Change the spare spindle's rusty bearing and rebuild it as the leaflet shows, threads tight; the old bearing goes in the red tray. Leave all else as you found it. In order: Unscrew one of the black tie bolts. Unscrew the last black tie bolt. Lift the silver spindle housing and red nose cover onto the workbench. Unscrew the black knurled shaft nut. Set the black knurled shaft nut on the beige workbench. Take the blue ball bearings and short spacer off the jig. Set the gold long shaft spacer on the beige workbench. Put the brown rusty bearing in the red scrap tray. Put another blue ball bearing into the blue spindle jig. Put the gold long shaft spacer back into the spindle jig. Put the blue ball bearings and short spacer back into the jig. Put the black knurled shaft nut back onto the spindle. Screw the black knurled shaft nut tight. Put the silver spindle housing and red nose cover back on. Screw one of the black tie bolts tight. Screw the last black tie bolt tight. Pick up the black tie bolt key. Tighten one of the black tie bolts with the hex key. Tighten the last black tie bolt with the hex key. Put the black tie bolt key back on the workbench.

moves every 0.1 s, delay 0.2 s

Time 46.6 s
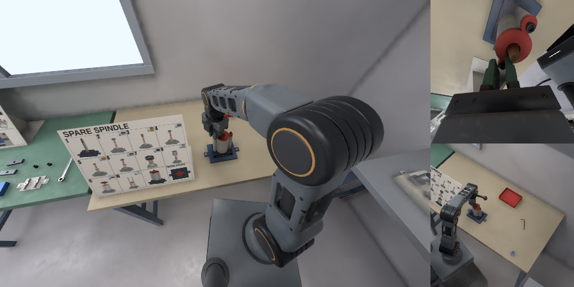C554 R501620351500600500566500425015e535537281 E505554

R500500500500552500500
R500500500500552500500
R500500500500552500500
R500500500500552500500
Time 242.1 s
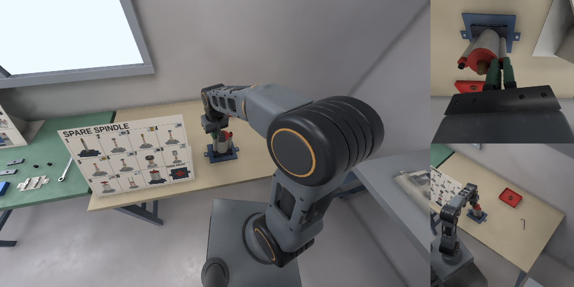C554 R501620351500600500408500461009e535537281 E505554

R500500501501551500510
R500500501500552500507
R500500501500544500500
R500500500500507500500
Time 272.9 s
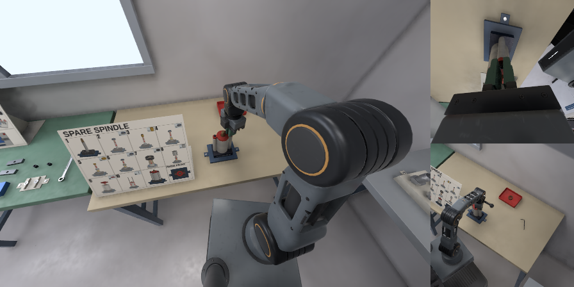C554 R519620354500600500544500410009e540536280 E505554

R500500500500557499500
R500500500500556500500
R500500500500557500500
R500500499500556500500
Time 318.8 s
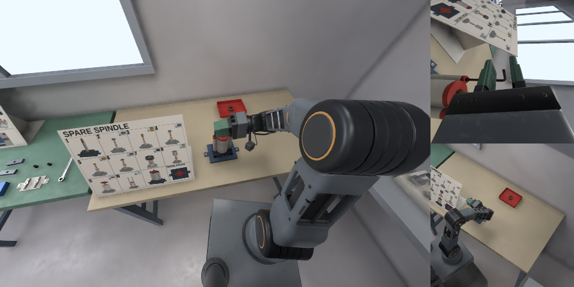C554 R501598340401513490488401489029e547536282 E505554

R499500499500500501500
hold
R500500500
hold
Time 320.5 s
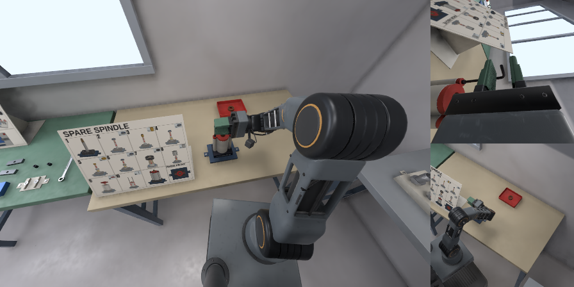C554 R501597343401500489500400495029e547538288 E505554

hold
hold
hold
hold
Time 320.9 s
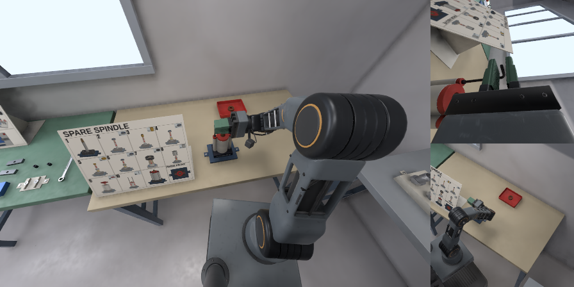C554 R501597343401500489500400495012e547538288 E505554

hold
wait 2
R500493502497500500500
R500485504495500499500
R501477504496500499500
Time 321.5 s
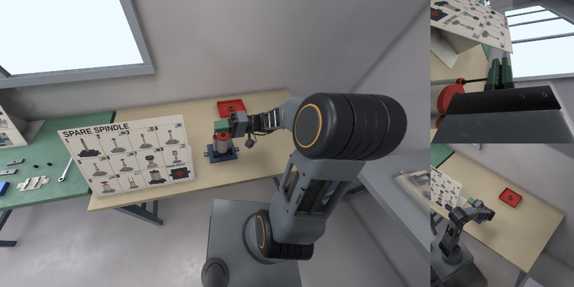C554 R501598343401500489500400495005e547538288 E505554

R504476505498500498500
R510485509497500494500
R516498515495500490500
R523511522493501486500
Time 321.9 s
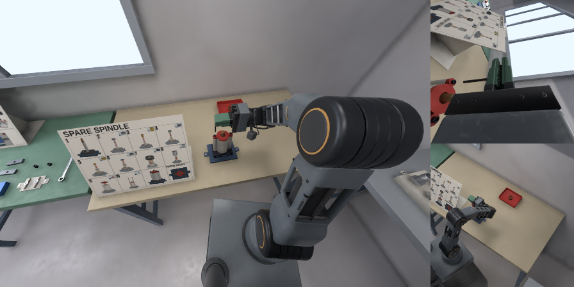C554 R502589345401502488498400501005e547537284 E505554

R529521527492502482500
R535529532490503477500
R539534536489505474500
R542535538489507473500
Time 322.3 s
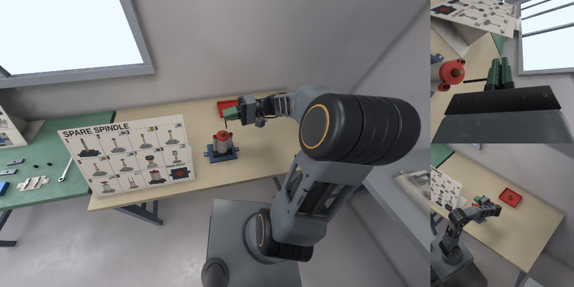C554 R511593353403520488478403511005e549538288 E505554

R543535539490508473500
R543535539491509473500
R543535539491510473500
R544534538492511473500
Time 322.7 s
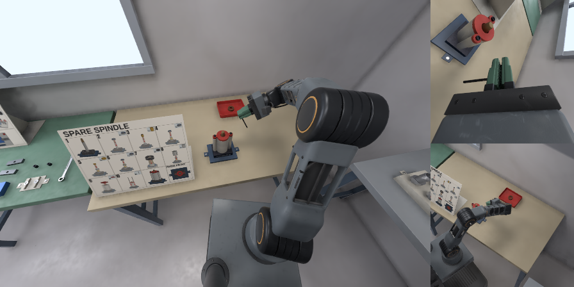C554 R529607369417554490446421529005e554544300 E505554

R545534539494512473500
R545533539495513473500
R545533539496514473500
R545533539498515473500
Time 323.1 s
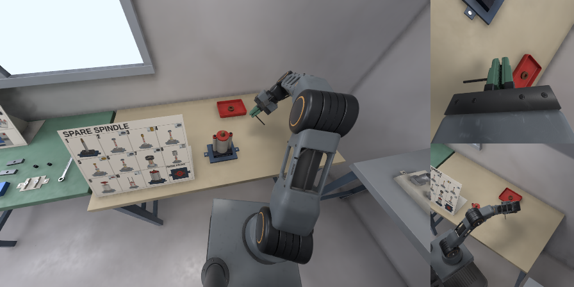C554 R546620384438578492428448546005e558554312 E505554

R544532538499515474500
R538528534500513477500
R531525528501511481500
R524524521501508486500
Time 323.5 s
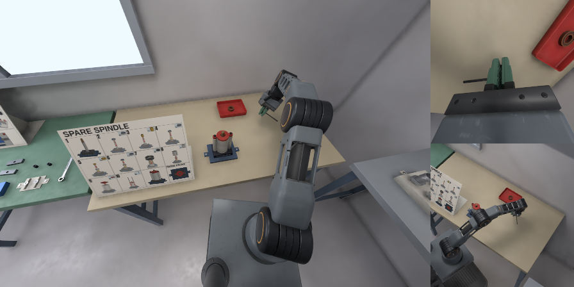C554 R565634400471596497426480564005e560568324 E505554

R517524515501506490500
R509523509501503494500
R503521504501501497500
R500519501
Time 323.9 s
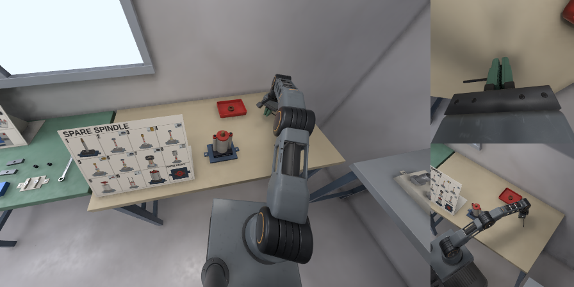C554 R579646411497600499434499575005e561581331 E505554

R499518500
R499510500
hold
hold
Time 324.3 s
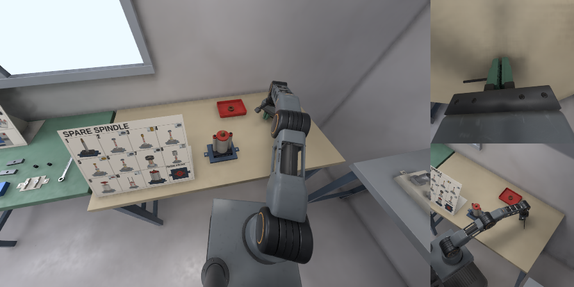C554 R580654413500600500435500576005e561585332 E505554

R500500500
R500502500
R500503500
R500504500
R500504500
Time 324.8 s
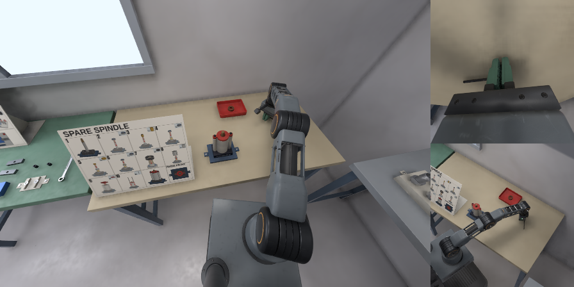C554 R580656413500600500435500576005e561586333 E505554

R500500500
hold
hold
hold
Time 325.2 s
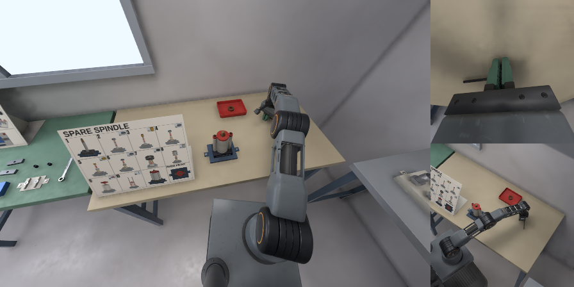C554 R580656413500600500435500576005e561586333 E505554

hold
hold
R500500500500500500516
hold
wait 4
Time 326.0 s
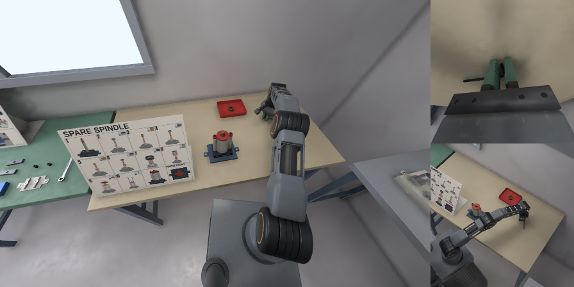C554 R580656413500600500435500576017e562586333 E505554

R500498500
R500489500
R500480499
R499474496500500499503
R498473492500500500509
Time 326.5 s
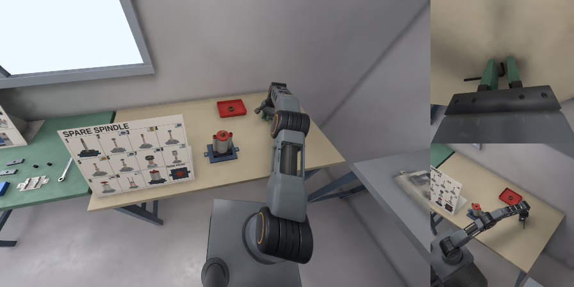C554 R580654413500600500435500576021e561585332 E505554

R497474487500500500500
R497477481500500500520
R495477475
R493477472499500500523
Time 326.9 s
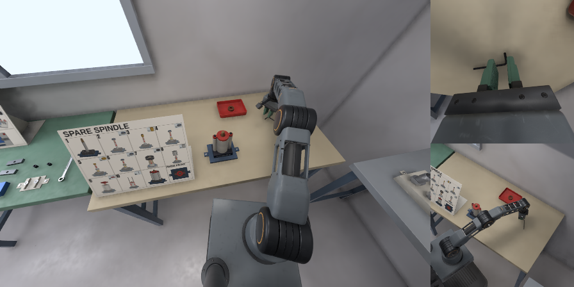C554 R579643409500600500435500576021e561576329 E505554

R493476469
R493475468500500500513
R494477471
R495483478
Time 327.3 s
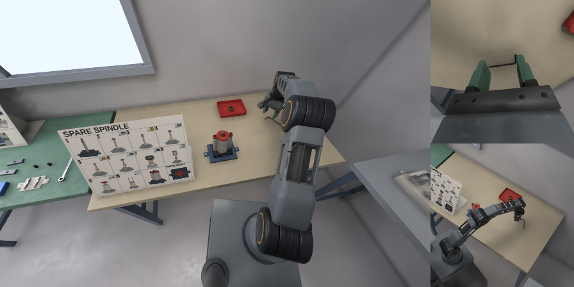C554 R576634398500600500435500576052e558561318 E505554

R497491489
R499497497
hold
hold
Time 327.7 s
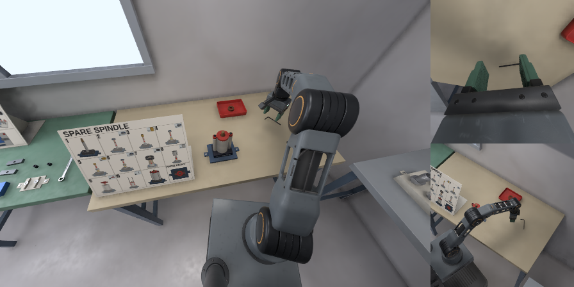C554 R574626388500600501435500576060e556551309 E505554

hold
hold
hold
hold
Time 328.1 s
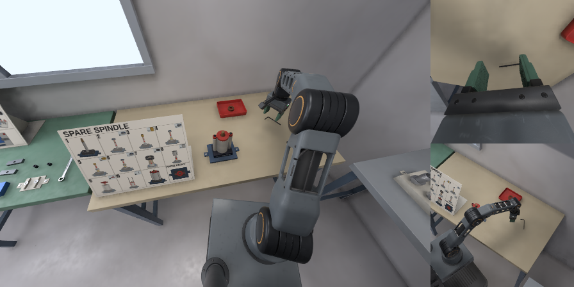C554 R574626388500600500435500576060e556551309 E505554

hold
hold
hold
hold
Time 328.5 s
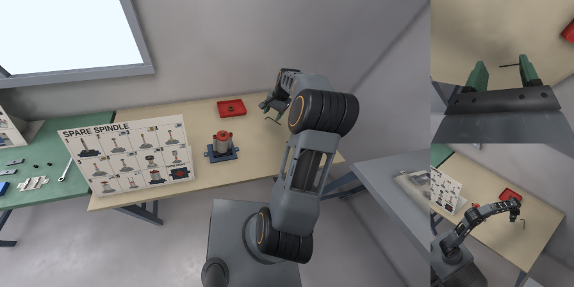C554 R574626388500600500435500576060e556551309 E505554

hold
hold
hold
hold
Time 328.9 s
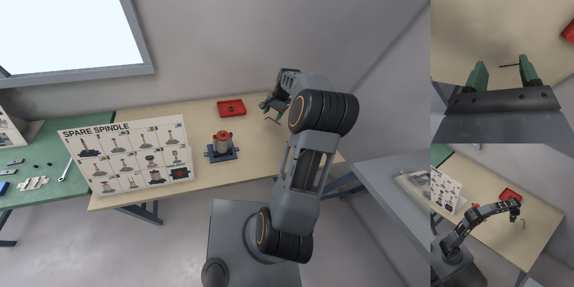C554 R574626388500600500435500576060e556551309 E505554

done
